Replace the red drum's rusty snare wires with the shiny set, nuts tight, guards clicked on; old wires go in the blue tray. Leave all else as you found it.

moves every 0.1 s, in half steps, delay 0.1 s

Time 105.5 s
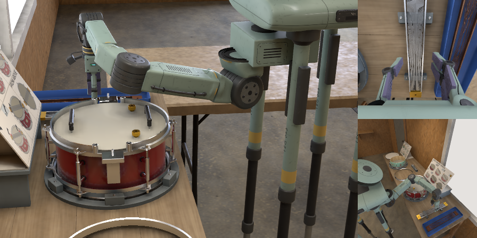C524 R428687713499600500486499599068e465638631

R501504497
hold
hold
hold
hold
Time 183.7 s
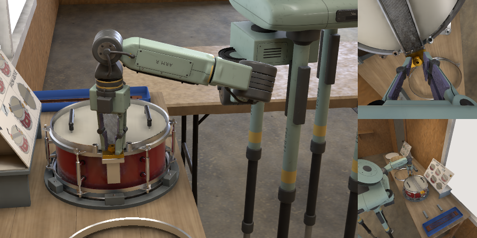C524 R458662574500600500600500507027e544625588

R500500500501392502500
R500502500501390502500e501506497
R502500499500392500500
R500500500500392500500e499494503
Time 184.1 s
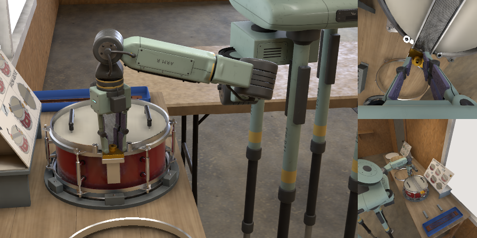C524 R458662574500600500570500571027e544624588

R500498500500390500500e499504498
R500500500500390500500
R499500498500390500500e499504498
R500500500500392500500
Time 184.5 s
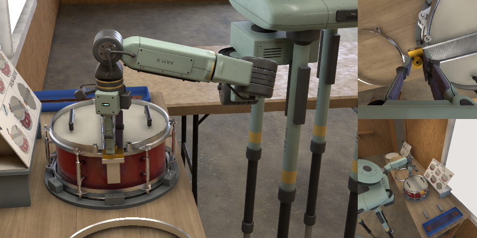C524 R458662574500600500494500600027e544624588

R500502500500392500500e499504498
R500500500500392500500e499504498
R500500500500392500500e501498502
R500498500500390500500e500502500
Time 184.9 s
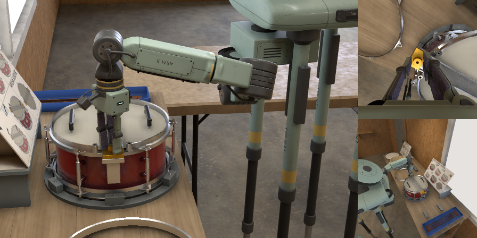C524 R458662574500600500422500563027e544624588

R500498500500392500500
R500500500500392500500e499504498
R500500500500392500500e501504497
R500502500500392500500e499504498
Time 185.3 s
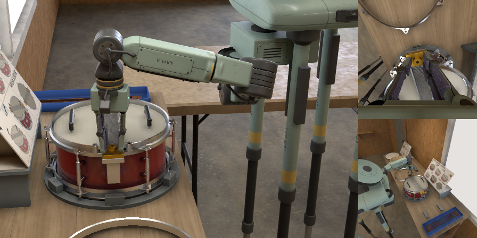C524 R458662574500600500401500486027e544625588

R500500500500400500500e499504498
R498500501500436500500
R500500500500478500500
hold
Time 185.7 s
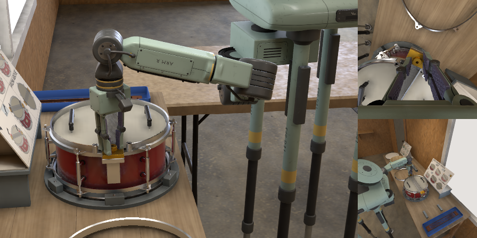C524 R458662574500600500419500441027e544625588

R500500500500500500485
hold
hold
hold
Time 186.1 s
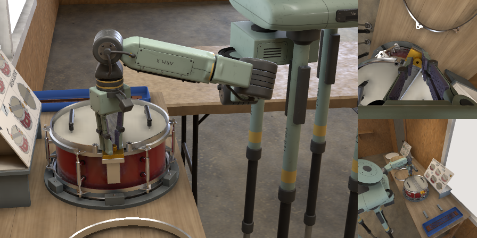C524 R458662574500600500419500441020e544625588

hold
hold
hold
hold
